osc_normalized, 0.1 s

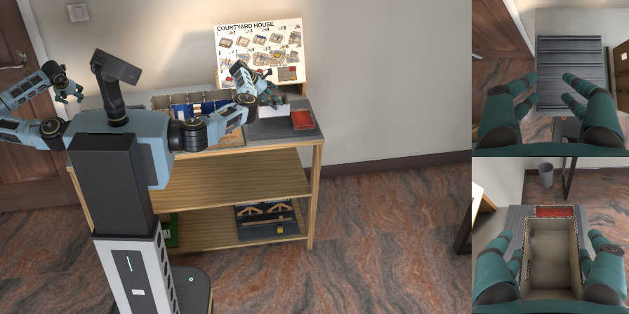R 623 -506 149, 12 -70 -71, -99 -16 0, 112, tips 19 -64 131, 19 64 131, -19 55 134, -19 -54 134. L 450 338 261, 52 9 -85, 18 -98 0, 35, tips 19 26 131, 19 -26 131, -19 -26 131, -19 26 131. Base. Camera -1133 -498 1307, 76 8 -65, 7 -100 -4

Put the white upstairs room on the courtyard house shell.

[-0.003, 0.019, 0.125, 0.001, -0.001, 0.037, -1.00, 0.000, 0.000, 0.000, 0.000, 0.000, 0.000, 0.000, 0.000, 0.000, 0.000, 0.000, 0.000, 0.000, 0.000, 0.000, 0.000, 0.000, 0.000, 0.36, 0.000, 0.000, 0.000, 0.000, 0.000, 0.000, 0.000, 0.000, 0.000, 0.000, 0.000, 0.000, 0.000, 0.000, 0.000]
